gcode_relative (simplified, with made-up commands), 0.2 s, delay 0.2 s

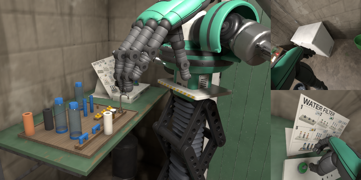R 43 -700 195, 0 -2 -100, 14 -99 2, 35, tips 15 22 124, 24 72 125, 6 72 125, -10 40 66, -22 39 59. L 418 426 462, 0 0 -100, -100 0 0, 96, tips 15 12 123, 21 -106 124, 4 -106 125, -13 -107 122, -28 -104 102. Base. Camera 587 703 542, -41 -86 -30, -90 43 1

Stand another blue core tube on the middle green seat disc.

T1 G91 G1 X38.5 Y27.2 Z-3.7 A-0.1 B0.3 C3.2 S34.8
